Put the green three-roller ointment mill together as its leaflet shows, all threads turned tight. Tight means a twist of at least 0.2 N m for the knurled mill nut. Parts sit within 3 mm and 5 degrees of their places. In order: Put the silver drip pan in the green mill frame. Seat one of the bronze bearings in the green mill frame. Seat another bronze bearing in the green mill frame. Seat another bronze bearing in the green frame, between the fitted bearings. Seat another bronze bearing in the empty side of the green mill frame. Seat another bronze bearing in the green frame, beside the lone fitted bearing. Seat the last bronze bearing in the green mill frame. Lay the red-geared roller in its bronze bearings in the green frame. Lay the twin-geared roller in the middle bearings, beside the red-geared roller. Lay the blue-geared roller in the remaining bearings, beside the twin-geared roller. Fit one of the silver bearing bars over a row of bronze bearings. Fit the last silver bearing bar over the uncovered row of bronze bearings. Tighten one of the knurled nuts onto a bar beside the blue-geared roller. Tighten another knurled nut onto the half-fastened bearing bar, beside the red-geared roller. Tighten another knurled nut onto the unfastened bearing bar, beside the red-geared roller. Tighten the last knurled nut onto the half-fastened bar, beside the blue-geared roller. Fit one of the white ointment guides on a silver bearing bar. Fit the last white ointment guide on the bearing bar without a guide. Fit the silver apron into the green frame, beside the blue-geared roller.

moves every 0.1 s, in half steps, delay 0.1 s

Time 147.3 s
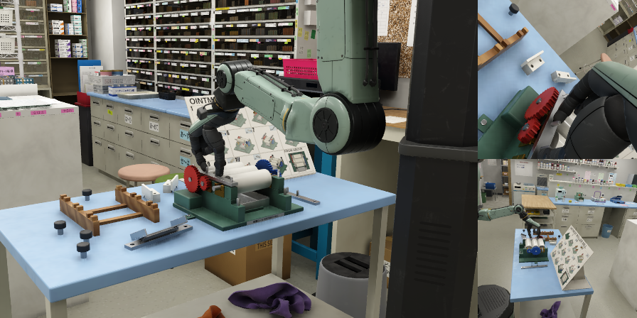C513 R484577556515598512435500576025t520526649i520585650m508554576r486552567e546533459

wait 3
R500502500t500520495i503480495
R500504500t500507499i501493499
R500502500t500499500i500501500
hold
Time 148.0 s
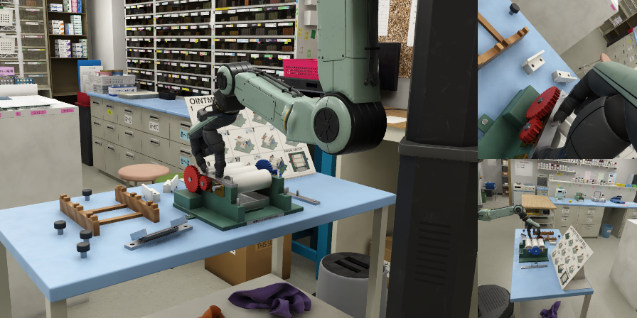C513 R484577556515598512435500576027t519524649i519587650m508554576r486552567e547533458

R500500500t500499500i500501500
hold
Rt500497500i500502500
Rt500494500i500507500m500499504r500498503
Rt500493500i500510500m500498508r500497507
Rt500496500i500509500m500498509r500497508
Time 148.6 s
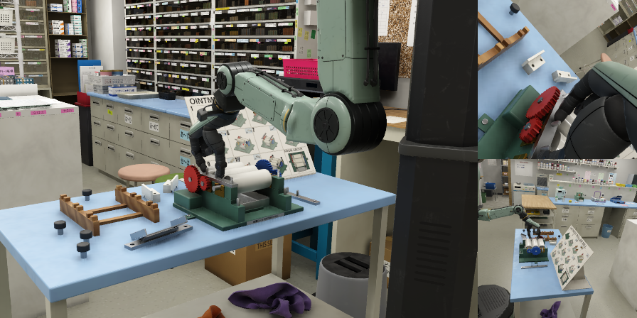C513 R484577556515598512435500576034t519520649i519591650m508554578r486551569e547533458

Ri500504500m500499509r500498507
R500486500i500499500m500500506r500500505
R500462500r500500504
R517452513i500498500m500501502
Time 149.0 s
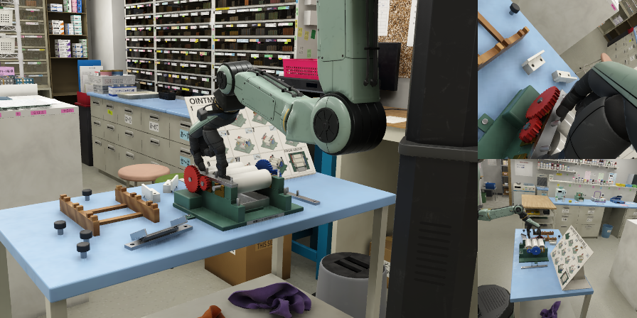C513 R484576556515598512435500576039t519517649i519597650m508552587r486548577e547533459

R544458530498500501500
R565470544497500503500m500500501
R571484550497500505500
R575492553495500505500
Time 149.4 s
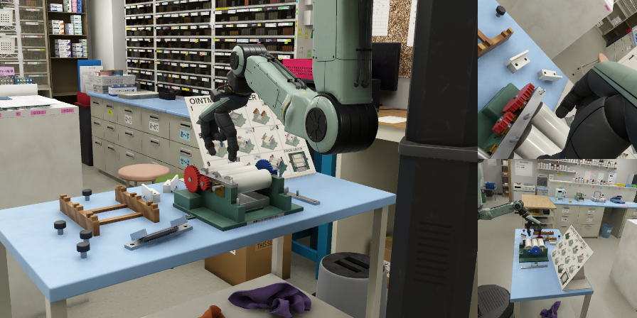C513 R495567563512599511435500576038t519517649i519595650m508553589r486548579e542533461

R579498554495500503500
R580502557495500505500
R585510560494500507500
R594518565494500507500
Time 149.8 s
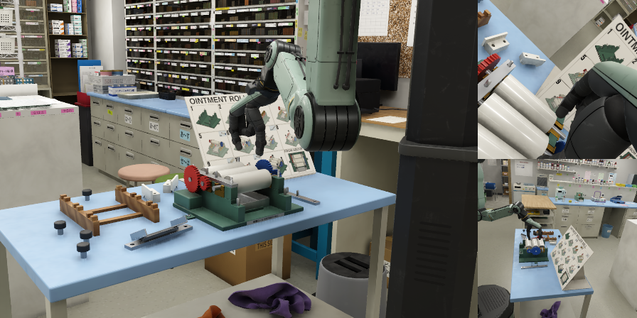C513 R512567575507600506435500576038t519517649i519595650m508552590r486548579e539534472

R596528565494500507500
R594540565495500505500
R580558557495500505500
R557572540495502503500
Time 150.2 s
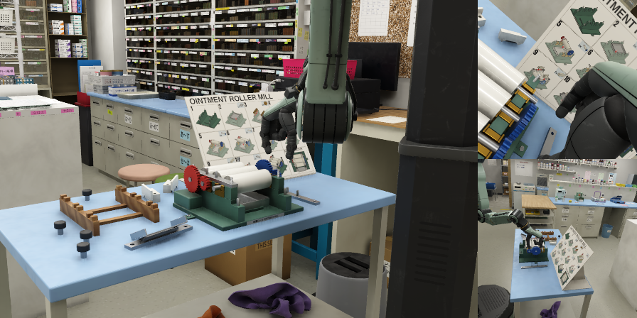C513 R533574590501600502434500575038t519517649i519595650m508552590r486548579e542532488

R535570524498502501500
R512552508
R500530500
R497514497
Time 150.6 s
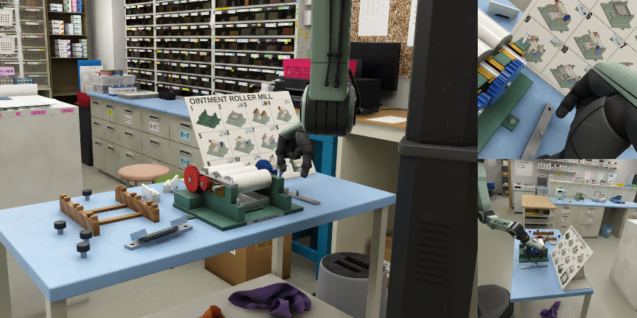C513 R540588594499600499435500576038t519517649i519595650m508552590r486548579e544531491

hold
hold
hold
R500522500
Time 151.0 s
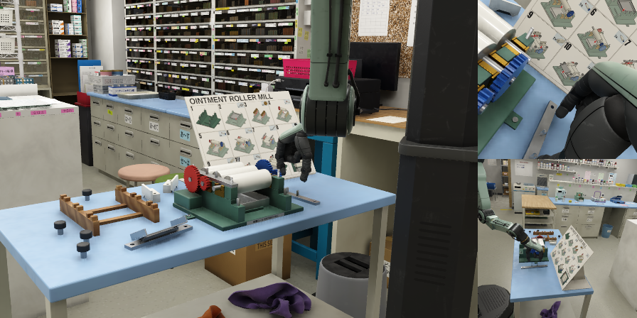C513 R539589594500600500435500576038t519517649i519595650m508552590r486548579e544532491

R500544500
R500550500
R501542502
R502526501
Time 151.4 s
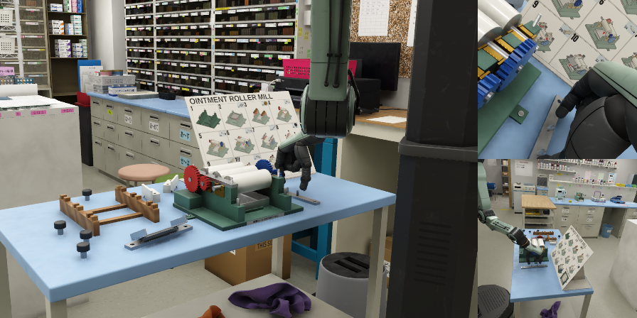C513 R539598594500600499435500576038t519517649i519595650m508552590r486548579e544531492

hold
hold
hold
R498500499501500498500t500501500i500498500
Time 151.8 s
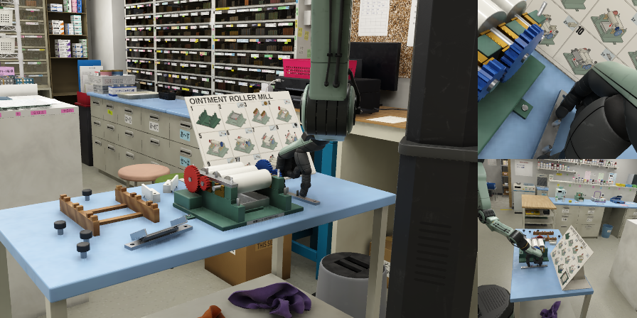C513 R540600594500600500435500576038t519517649i519595650m508552590r486548579e544531492

Rt500505500i500495500
Ri500495500
Ri500495500
Rt500504500i500495500
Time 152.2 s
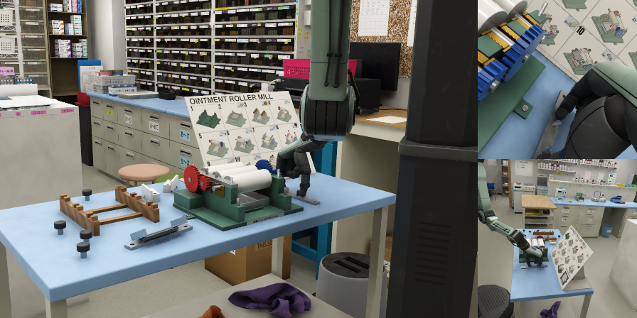C513 R540600594501600500435501576032t519521649i519591650m508552590r486548579e544531492

Rt500504500i500495500
Rt500504500i500495500
Rt500504500i500494500
Rt501504499i501494499
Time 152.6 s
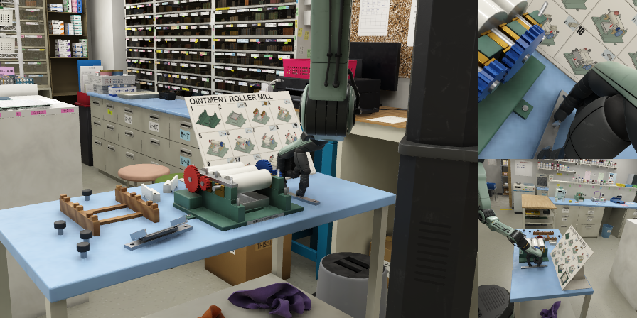C513 R539600594501600500435500576026t519524649i520587650m508552589r486548579e544531492

Rt501514497i502486497m500500497r500500497
Rt502523495i503477494m500500496r500500496
Rt502526494i503476493
R500496500t502526493i504475493m500500496r500500497
R500482500i504475493m500500496r500500497
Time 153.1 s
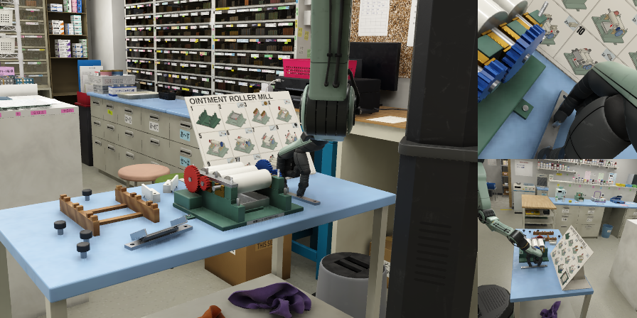C513 R540600594501600500435501576024t520526649i520585650m508552585r486548575e544531492

R500462500m500500496r500500497
R496436499m500500496r500501497
R489412495500502500500m500500496r500501497
R473398484
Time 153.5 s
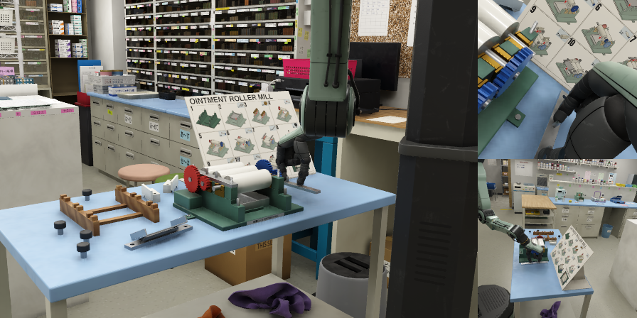C513 R538587594501600500435500576024t520526648i520585650m508552580r486549571e543532490

R453394473499504502500m500500497r500501497
R430412458499504502500
R415436448498504499500m500501498r500501498
R413466447
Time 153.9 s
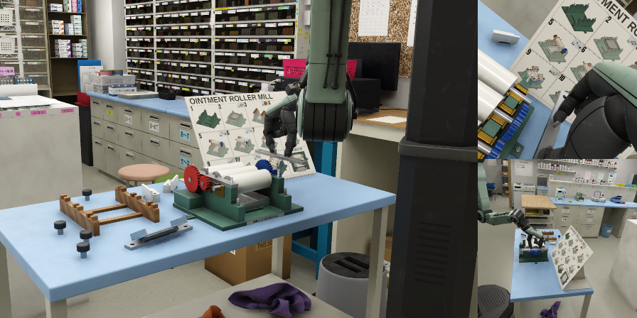C513 R524567585501600500438500578024t520526648i520585650m508553577r486550569e540533482

R425490457m500502499r500502499
R459514476499500502500
R488528492
R500522500
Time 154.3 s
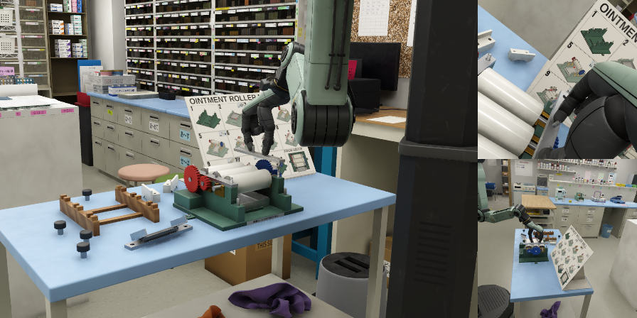C513 R514569579501600500438501579025t520526648i520585650m508554576r486552568e539534475

hold
R500498500
hold
hold
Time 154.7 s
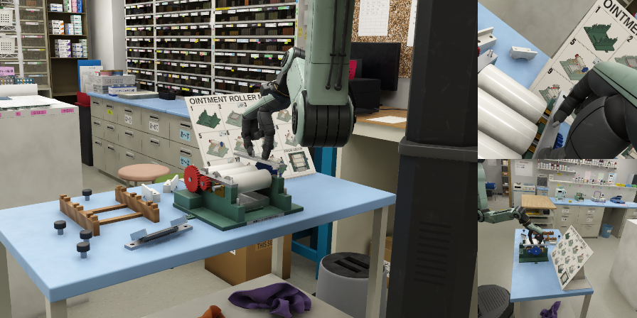C513 R514570579500600500438500579025t520526648i520585650m508555576r486552568e539534475

hold
R500504500
R500510500
R498510499
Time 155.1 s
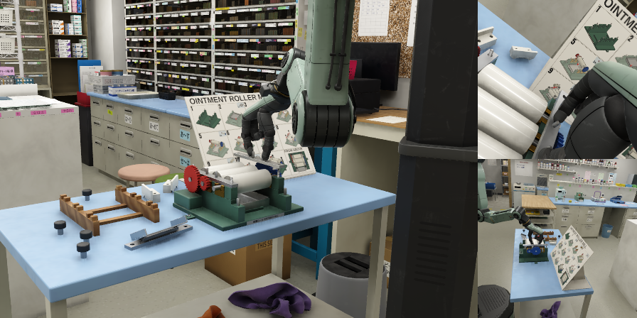C513 R514572579500600500438500579025t520526648i520585650m508555576r486552568e539534475

R500508500
hold
hold
hold
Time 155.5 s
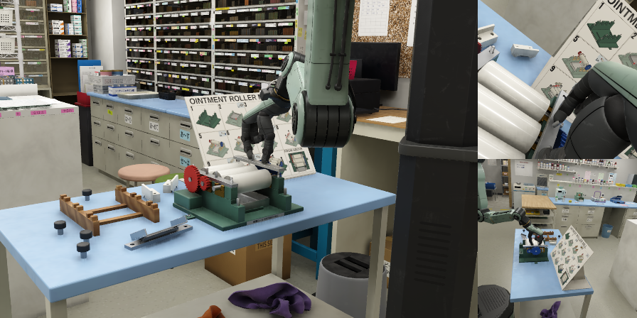C513 R514573579500600500438500579025t520526648i520585650m508555576r486552568e539534475

R498506499
R498516499
R501516498
R501512498
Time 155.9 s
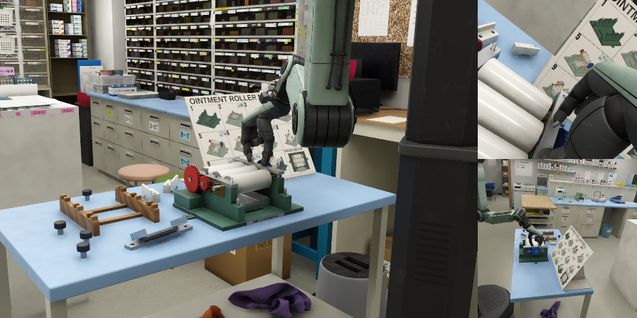C513 R514576579500600500438500579025t520526648i520585650m508555576r486552568e539534474

R500508500
R500506500
hold
hold
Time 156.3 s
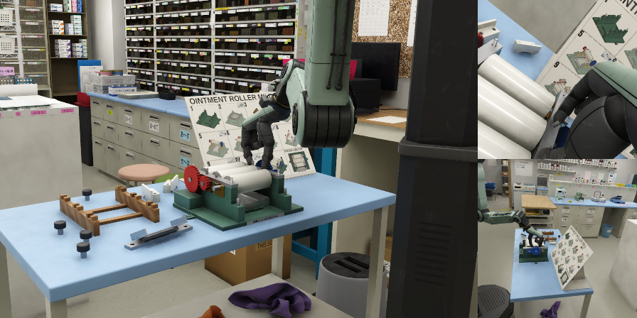C513 R514577579500600500438500579025t520526648i520585650m508555576r486552568e539534474

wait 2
R500502500t501513498i502487498
Rt499500500i500499500
Rt500499500i500501500
R500500500500500500500
Rt501500500i500501500
Rt500499500
Rt500495500i500505500m500500501r500500501
Rt500492500i500509500m500499506r500498505
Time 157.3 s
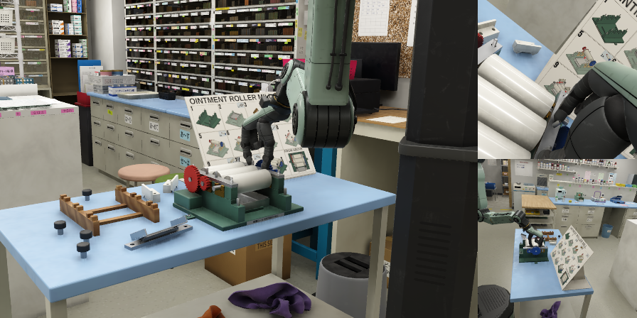C513 R514577579500600500438500579029t519523648i520588650m508555576r486552568e539534474

Rt500494500m500500507r500499506
Rt500497500i500504500m500500507r500499506
R500496500i499500500m500500507r500499506
R501476498i500499500m500499506r500498505
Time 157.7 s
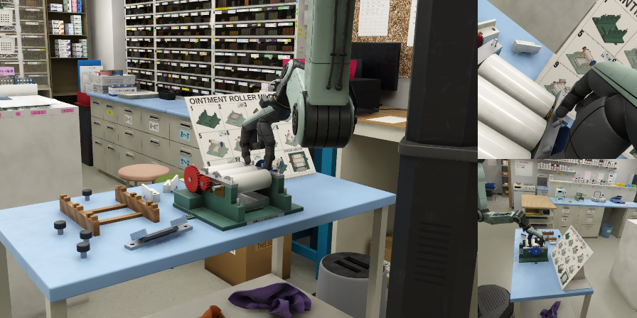C513 R514577579500600500438500579039t519517648i520596650m508554583r486551574e539534474

R500458500t500501500m500499505r500498504
R500468500r500499503
hold
hold
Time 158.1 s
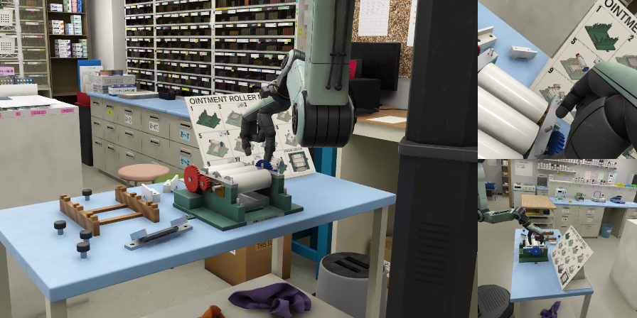C513 R514571579500600500438500579038t519517648i520595650m508553589r486549579e539534475

hold
hold
Rt500497501i501504501m500499505
Rt500488502i504514502m499505526
Rt500477500i507520501m498531550
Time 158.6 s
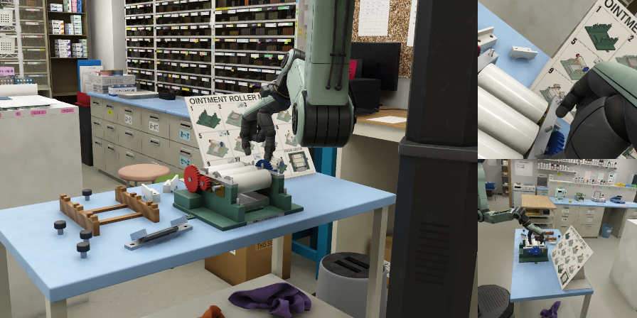C513 R514571579500600500438500579044t519513650i521601651m508552597r486549580e539534475

Rt500476499i507523499m499561553
Rt500481497i507514498m501565533
Ri505510498m503540510
Rm502520500
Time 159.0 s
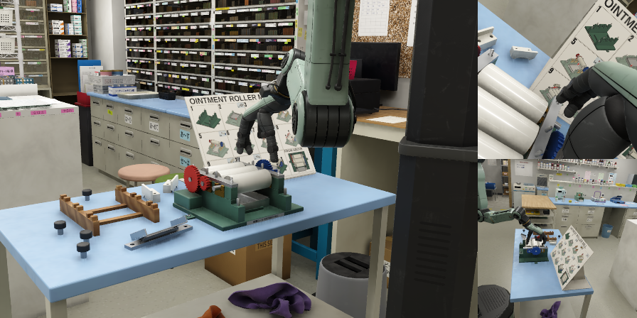C513 R514571579500600500438500579113t519488648i530623650m507618650r486549580e539534475

hold
hold
Rm500502500
hold
R493498494t500508501i500498501m500497500
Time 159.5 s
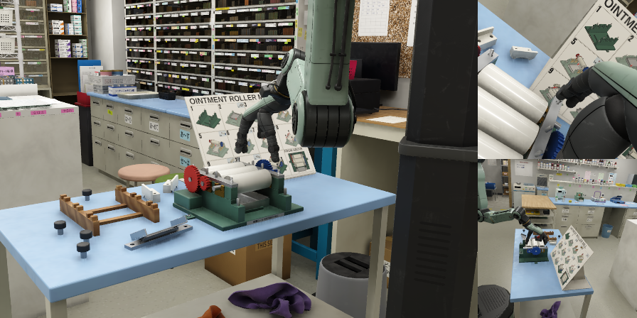C513 R514571579500600500438500579115t519487647i531626649m508625650r486549580e539534475

R471492476t500511502i500494501m500493500
R446486454500498500500t500513501i500491501m500490500
R426482437500496500500t500512500i500490500m500489500
R414482427500494500500t500511500i500490500m500489500
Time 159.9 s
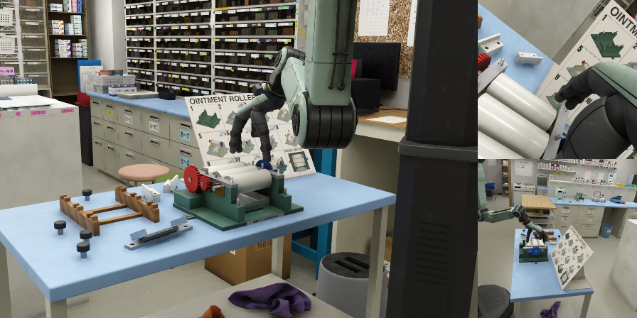C513 R505569572500600500437500578099t519499649i531617650m508617650r486549580e539534468

R411486424500492500500t500510500i500490500m500489500
R410490426499492502500t500510500i500490500m500489500
R414494427499492502500t500511500i500490500m500489500
R417496430499490502500t500511500i500490500m500489500
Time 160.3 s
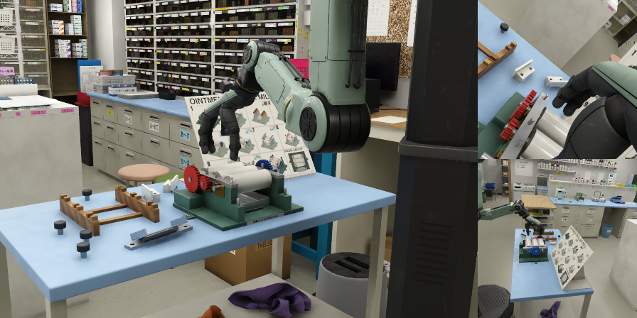C513 R485566555501600501433500575073t519512649i531605650m508603650r486549580e544533460

R417498430498490501500t500510500i500489500m500489500
R417500430498490501500t500508500i500489500m500489500
R417504432499490502500t500507500i500489500m500494500
R417508432499490502500t500502500i500495500m500495500
